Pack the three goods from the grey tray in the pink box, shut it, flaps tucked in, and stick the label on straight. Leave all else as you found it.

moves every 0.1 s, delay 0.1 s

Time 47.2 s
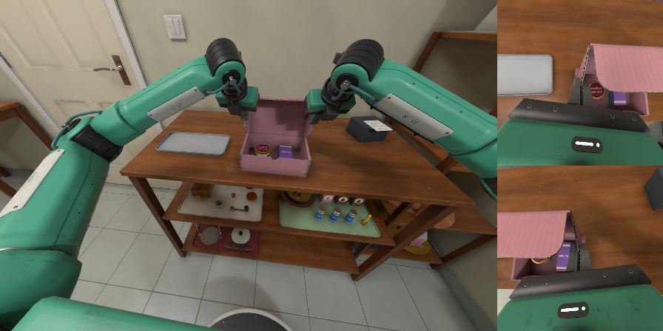C541 R550562374501579561600499499002e626553299 L498562382516579559596501472002e405555335 E508540

R493506491511512500500 L504506490511487497500
R495508490514509500500 L503508489514491497500
R496509489516506500500 L501509488516494497500
R497510489516503499500 L500510488516497497500
R498512489517501498500 L499512489517499498500
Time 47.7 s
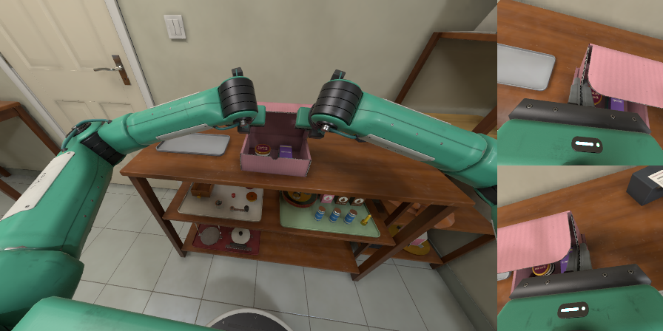C541 R548566370514560579598502481002e625556300 L499567377509560580600498490002e406558336 E508540

R498514490517500498500e508513494 L498513491518500498500
R498513491517500498500e503506496 L499513492517500498500e493507497
R498511493513500498500e503514497 L499510493513499499500e496497499
R499508495509500499500e500516499 L499507495509499499500e498494500
R498507496508500499500e502501499 L500506497508500499500e498488499
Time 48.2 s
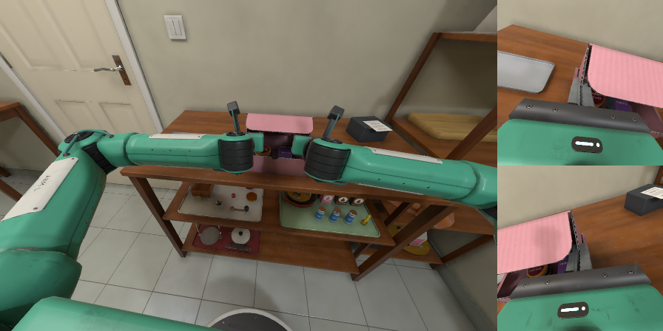C541 R547573366516533593598504481002e629563298 L499573372510533594599497490002e402563334 E508540

R497507495508500499500e500461499 L500506496508500500500e501469500
R497507495507499499500e492426500 L501505496508500500500e509447498
R497506496506499499500e479412500 L502505496507500500500e518432497
R499506497506499499500e468417500 L500505497507500500500e525433493
R501503498503499499500e476448499 L499502499e518457493
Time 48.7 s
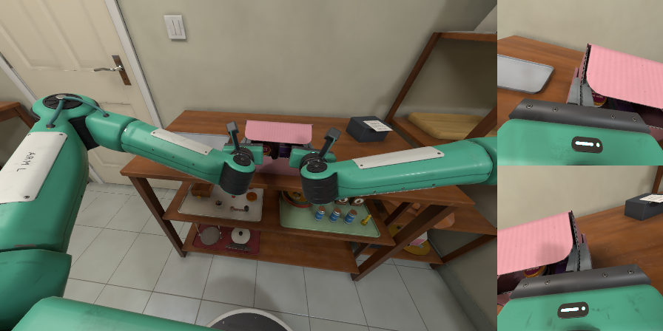C541 R546577364517517597598506482002e624538298 L499577371511517598599496490002e405542333 E508540

R501500499500500499500e491482499 L500499500501500501500e507485497
hold
hold
L500499500500500500513
hold
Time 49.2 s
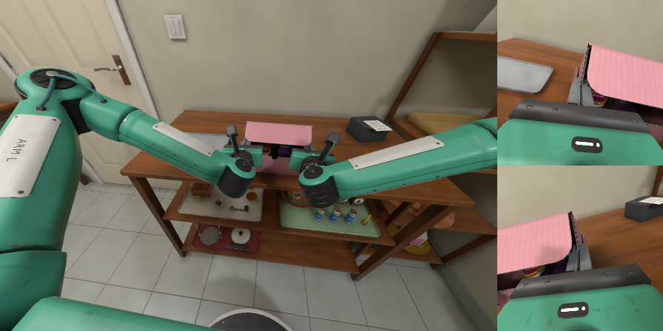C541 R547577364517515597598505482002e618525297 L498578371511516598599496489003e409530332 E508540

hold
hold
L500499496
L499497485
L497495473500500501500
L493492470499503502500e493491495
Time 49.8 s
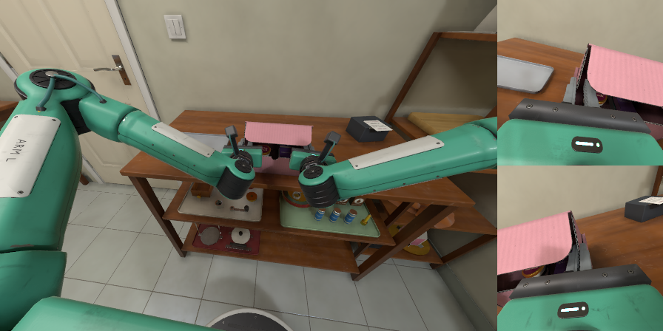C541 R546577364517515597598505482002e618525297 L498577369511516598599496489016e409530331 E508540

L488491476497507503500e478487487
L483493488494510505500
L481493498492513506500
L482492503491514507500
L485491505492514507485e452493465
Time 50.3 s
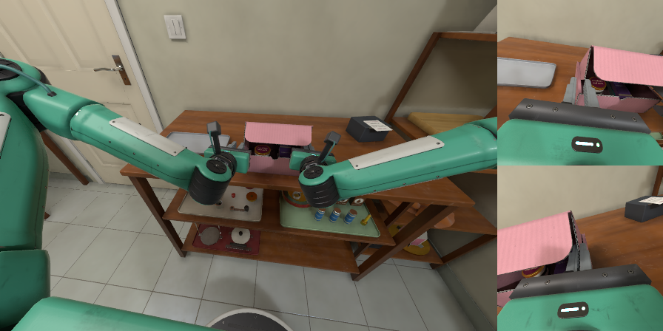C541 R546577364517515597598505482002e618525297 L491574359524525594597502474015e393525322 E508540

L490487509492515507500e460493466
L494483514491515507500e470490469
L500480519491515506500e485485476
L505479522492515506500e497478482
L508477522492515507500e506477489
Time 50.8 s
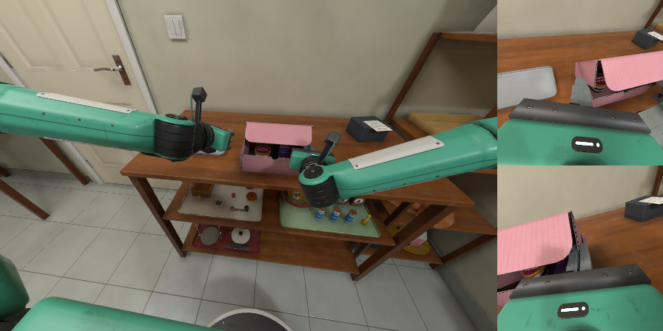C541 R547577364517516597598505482002e619525297 L487567366544544578585508448000e374519305 E508540

L510477522492515507500e509483497
L512480518492514507500e514487504
L517484514492514507500
L527487508492515507500
L536492503492515506500
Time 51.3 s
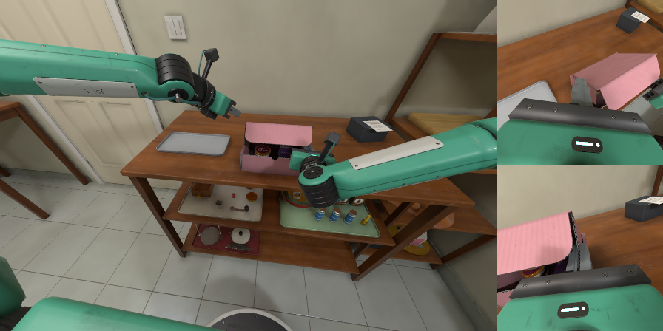C541 R547578364517516597598505482002e618525297 L493556378556561556566508425000e380510304 E508540

L544497496491515506500
L549501490492515507500
L545504488493513506500e540503524
L535508488494510504500e533504518
L521513490497506502500
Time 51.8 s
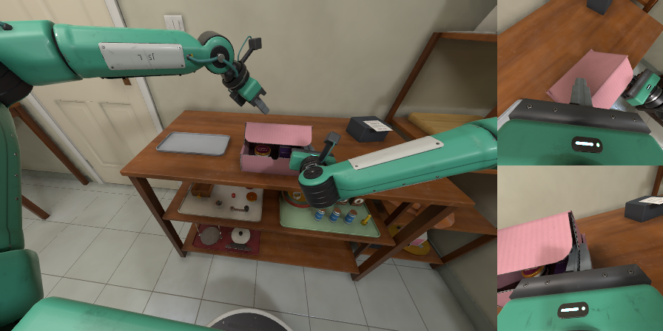C541 R546578364517515597598505482002e618525297 L516555376559575530543502410000e400511318 E508540

R500500499500500501513 L508516492
L501510495
L500503498
hold
R500498497
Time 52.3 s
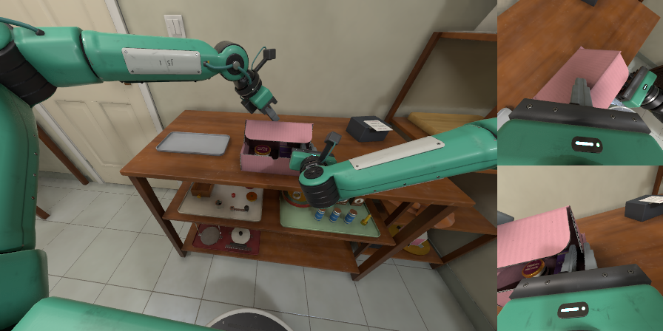C541 R546578364517516597598505482015e619525297 L522560373560576524538500407000e404512321 E508540

R498496486
R495493473e498494499
R493487464498497499500e502487492
R490482461496492498485e508483484
R483479467494488498500e510481480
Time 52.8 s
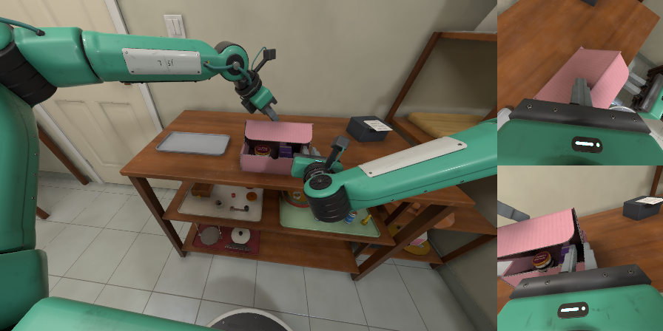C541 R544574351513518598599504486015e619522295 L522560373560576524538500407000e404512321 E508540

R473479478493486498500e505481483 L500501498
R461485492493487498500e490484498 L499503496
R453493504494488499500e477489511 L499505494
R462502515496491499500e480498514 L499505494
R477508521497494499500 L499505494
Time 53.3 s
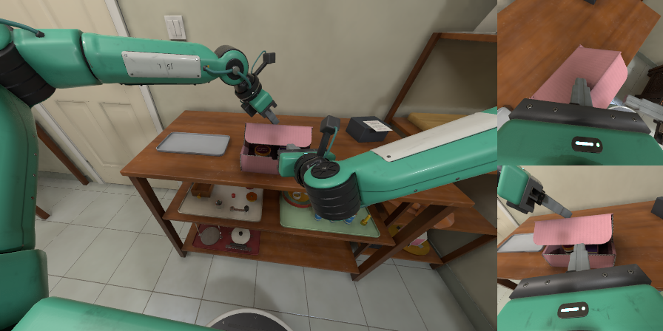C541 R526567346491529595600501509000e616512292 L522562371560576524538500407000e404512321 E508540

R491513522 L499504495
R499516520 L499504495
R503515518e501512507 L499503496
R503512516 L500503496
R502510507 L499506494
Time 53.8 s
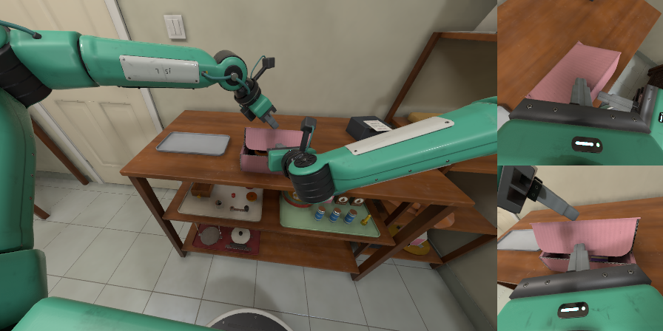C541 R522574357488531594599500512000e613517297 L521564370560576525538500407000e403512320 E508540

R500509497 L499510491
R500507494 L499512490
R499503493 L499511491
R499500494 L499510492
R499499496 L499509494
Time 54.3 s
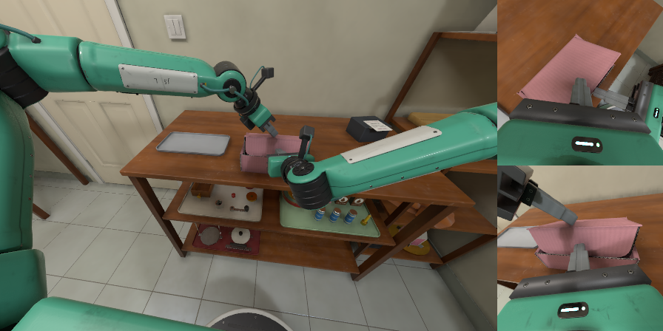C541 R522579356488531594599500512000e612521299 L521569366560576525538500408000e402512320 E508540

L499506495
R500499499 L500503497
L500501498
hold
R500498498
R502496490500496497500e506492492
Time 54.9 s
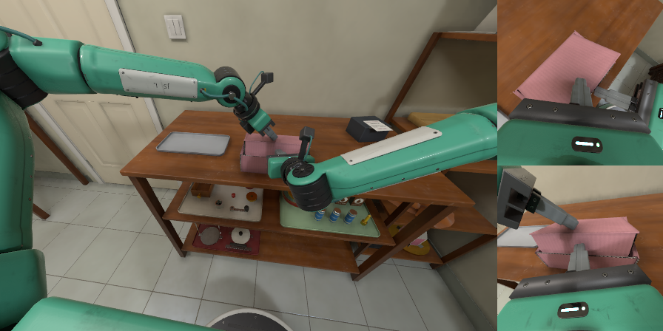C541 R522579355488531594599500512000e612521300 L521571365560576525538500408000e402513320 E508540

R506494482498492493500 L500501498
R512490481497490490500 L500507496
R518490485497488488500 L500514494
R524490492497486487500 L499517495
R528490499496486487500e542503456 L499518495
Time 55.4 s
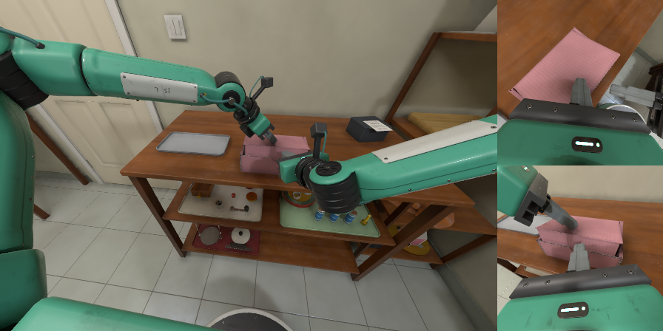C541 R527575348479537591595487527000e622514288 L521575364560576525538500408000e402513321 E508540

R529490501496487487500e541513459 L500517497e504502503
R530490502497487487500e534509459 L500515498
R530490502497486488500e527506460 L500509498
R530492502497486487534e523508465
R532493504497487487500e520511470
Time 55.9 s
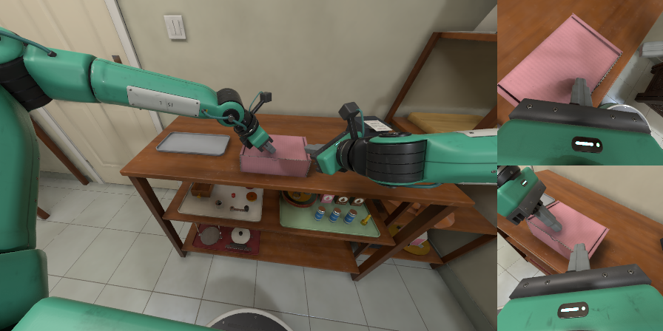C541 R543570349467549581579468552000e642517264 L520583363560576524538500407000e402514322 E508540

R534495506499488488500e519517474
R541496509503490489500e520526475
R549497512507493490500e522535474
R552499514509494491500
R551501515509494491500
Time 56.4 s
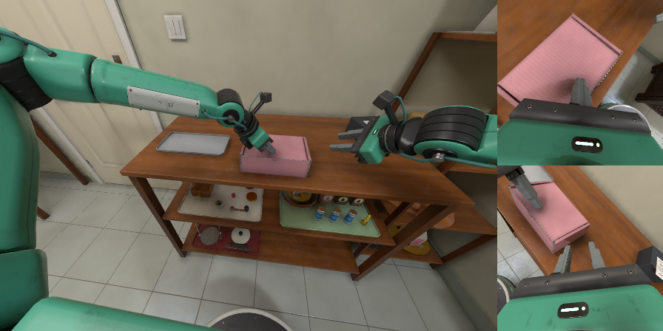C541 R565567354462554575558451565034e653530248 L520583363560576525538500407000e402514322 E508540

R551501516509494491500e511527481
R550502516509494492500
R551503516509494492500
R551501516509494491500
R550501516509494491500
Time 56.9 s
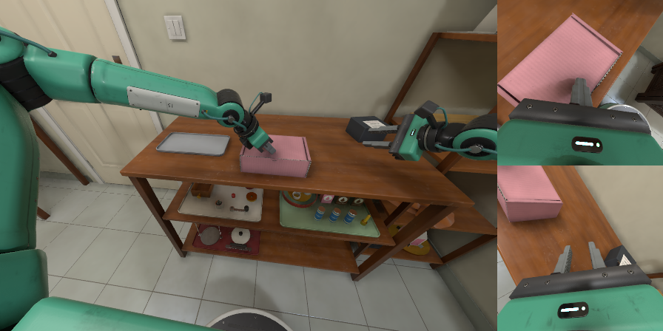C541 R594569363461547579542433561034e659544237 L520583363560576525538500407000e402514322 E508540

R550502516509494491500
R550501516509494491500
R551501516509494491500
R548504519509494491500
R544506524510494490500
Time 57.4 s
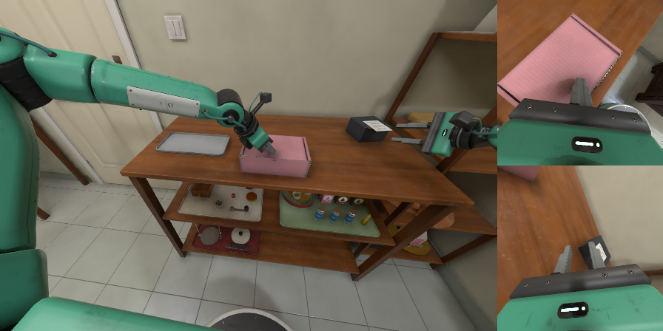C541 R623570372458540582523418552034e661552235 L520583363560576525538500407000e402514322 E508540

R536510530511493490500
R527513533511493490500e493508534
R516512529509494491500
R508508522507496493500
R503505512504498496500
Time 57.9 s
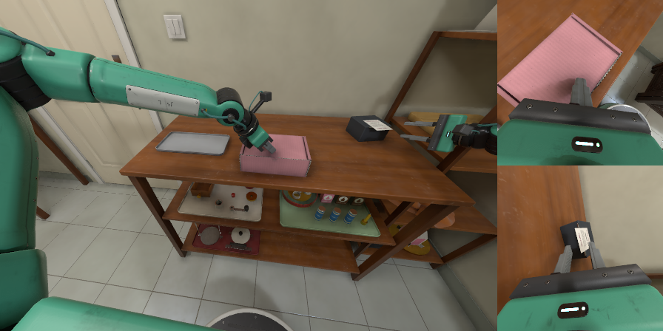C541 R641576388454532583502407537034e658556249 L520582363560576524538500407000e402514321 E508540

hold
hold
hold
R494501509500498500500 L498487502
R490503518500495499500 L496475507500502500500
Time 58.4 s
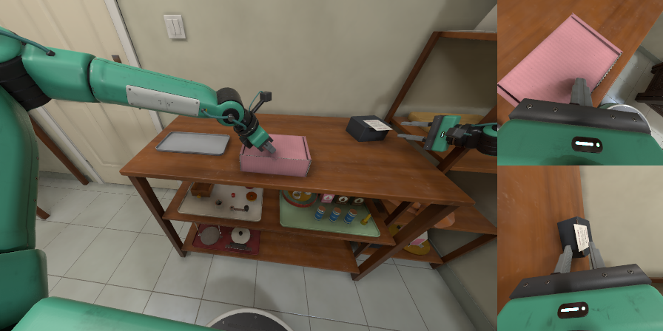C541 R642578392453531583499406534034e657558253 L520582363560576525538500407000e402514321 E508540

R488504519 L490474522500505500500
R499499500500500500500 L499500500500500500500
hold
hold
hold
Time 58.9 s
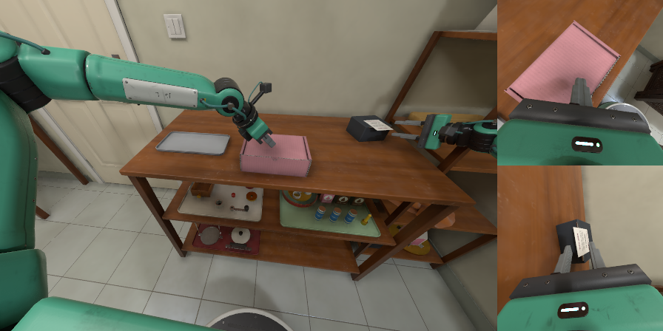C541 R640579396450531581497406534034e655559258 L520577364560577524537500407000e401514321 E508540

hold
hold
R500498497500503499500
R500497496500506497500
R497495495501508496500
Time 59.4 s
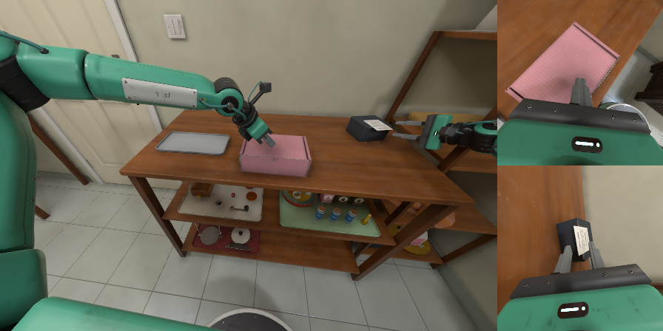C541 R640579395453532582497406535034e656558257 L519577364560577524537500407000e400514321 E508540

R497496495501509496500
R499497495500508497500
R499497496500506498500 L499499499
hold
hold
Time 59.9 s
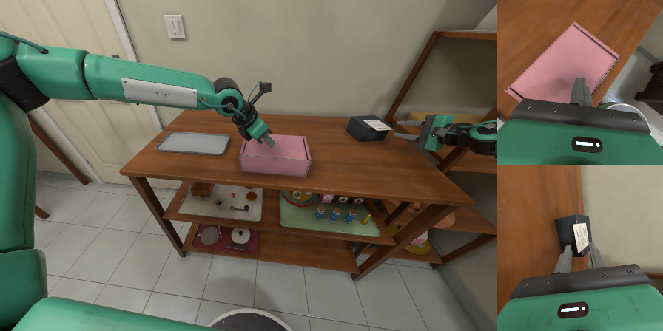C541 R640578393466533588496406534034e657554251 L519577364560577524537500407000e400514321 E508540

hold
hold
R496501507 L495495509500502500500
R493504514 L491491519500504500500
R492505516 L488490528500506500500
R493505514 L487487533500507500500
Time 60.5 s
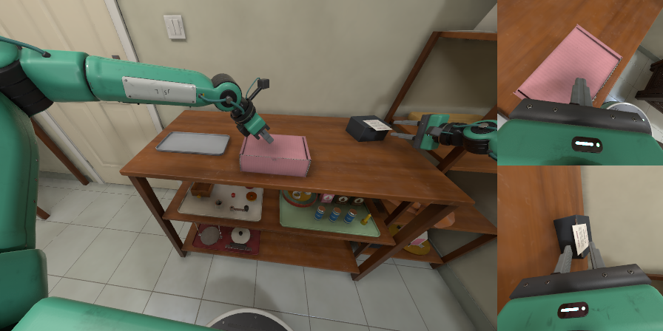C541 R639579397466533588496406534034e656554255 L518575369560577522534500406000e399518322 E508540

R495503512 L486486533500507499500
R495503511500501500466 L487487530500506499500
R496501506 L489489524500505500500
R498497500 L492492517500504500500
R500488491 L496496508
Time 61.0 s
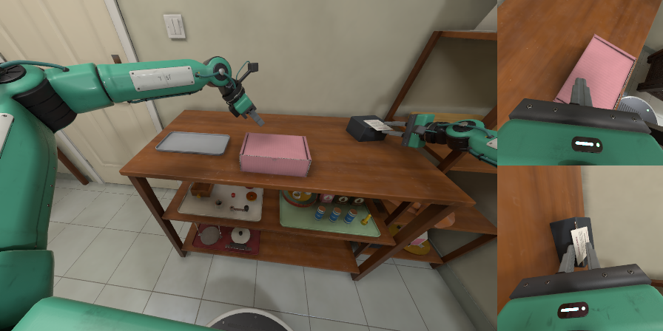C541 R636582403467534588497406535011e654555261 L511569386563577514522500402000e399528326 E508540

R499479484
R490475480498501500500e503479486
R478480481495503500500e500469489
R466483483491505500500e496463492 L498500500
R457486482489506500500e492460497
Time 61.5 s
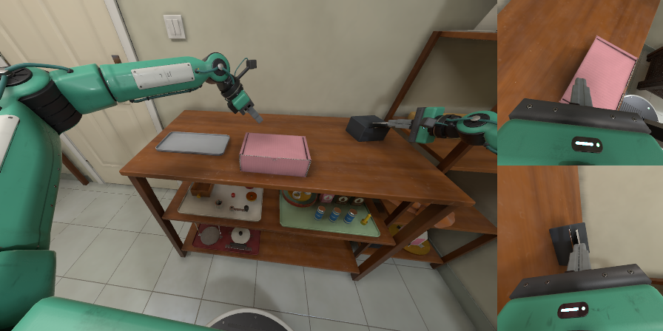C541 R632573396469536588498407538000e655546254 L510568388563577513520500402000e399529327 E508540

R453487481488507500500e490463500
R452488480488508501500e491474504
R451490482488508501500e492487510
R450492484489507500500e492494516 Le503498500
R449494485492506500500e490491518
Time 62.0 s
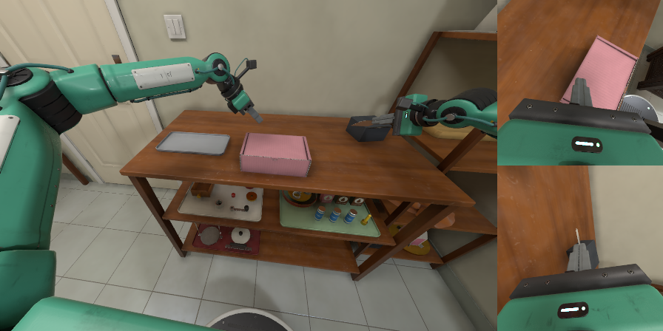C541 R607566386480555581504418557000e651530254 L511568388563576513520500402000e399529327 E508540

R447493486495504500500e487484519
R446495488e484482520
R445497490e482482521
R446499491501500501500
R446499491
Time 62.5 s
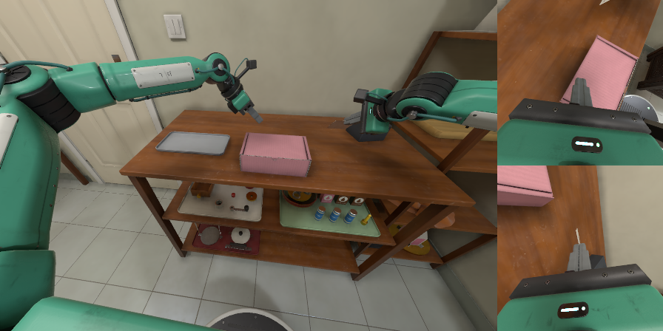C541 R578564379485562577508423563000e644522263 L511568388563576513520500402000e400527327 E508540

R445500491501500500500e475485528
R445500492e471483529
R445500492e468485530 L499499499
R446500492500501500500e466487530
R447500492501501500500e464488529
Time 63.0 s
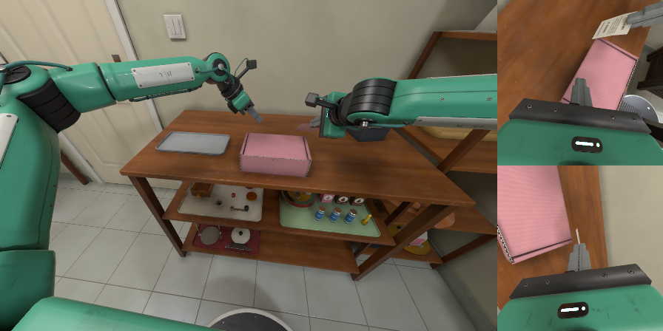C541 R548565375486561578508422562000e631513278 L511568388563576513521500402000e400527327 E508540

R449501492e463490527
R459501493
R470500495
R484499497501500500500
hold
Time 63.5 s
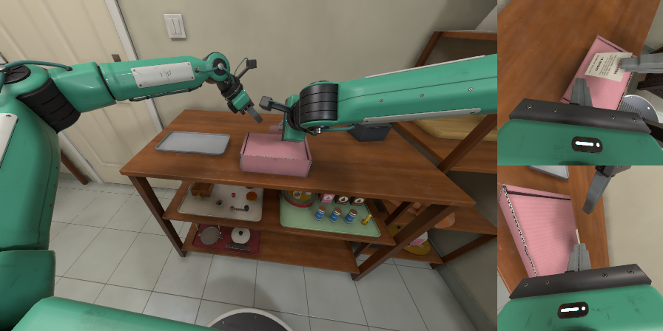C541 R524565371487560579509422561000e614508290 L511568388563576513521500402000e400527327 E508540

R500498498500500500500
R501499499
hold
hold
R501499499 L501499499
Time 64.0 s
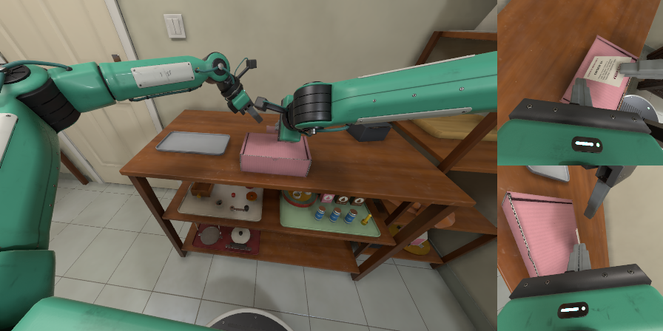C541 R523565371487560579509421561000e612508291 L511568388563576513520500402000e400527327 E508540

R502499499
L501499499
hold
hold
R500508497
R500516494 L502500498
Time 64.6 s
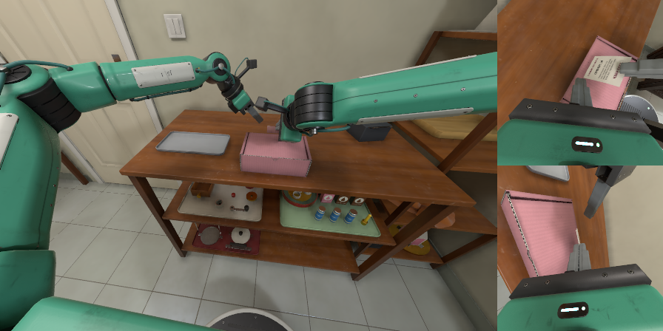C541 R523565371487560579509421561000e613508291 L511568388563576513520500402000e400527327 E508540

R500518493 L512505493
R499516491e499505505 L524511488
R499513490 L530516485
R499511491 L530518484
R500507495 L522519488
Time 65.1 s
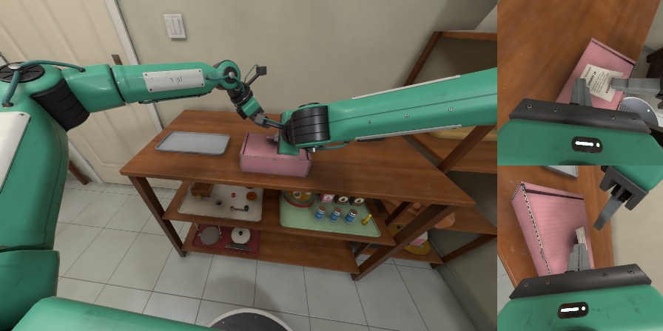C541 R523574367487560579509421561000e613511293 L520573384563577513520500402000e405527329 E508540

L511518494
L503515497
L500511498
hold
hold
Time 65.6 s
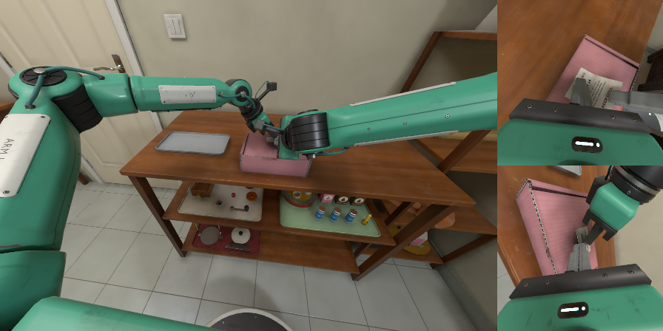C541 R523576367487560579509421561000e613512294 L526581381563576513520500402000e409529331 E508540

R500499498 L500503500
L500503500500499501500
hold
hold
R500498498500500500513
